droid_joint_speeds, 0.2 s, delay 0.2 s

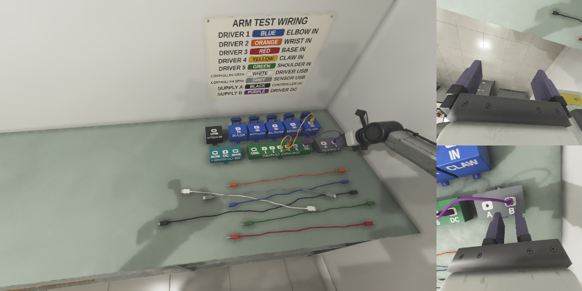R joints 79 67 -97 63 94 -44 0, 600 -624 899, 47 -3 -88, -7 -100 0, 23. L joints 159 76 -126 128 121 -106 52, 311 366 1218, 0 0 -100, 0 -100 0, 94. Torso joints 330. Base. Head -10 52. Camera 234 -13 1472, 61 -11 -79, -17 -98 0

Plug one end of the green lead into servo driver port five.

[0.10, 0.19, 0.06, 0.69, 0.06, -0.63, 1.11, 0.76, 0.00, 0.00, 0.00, 0.00, 0.00, 0.01, 0.01, 0.00, 0.000, 0.000, 0.000, 0.00, 0.00, 0.00]
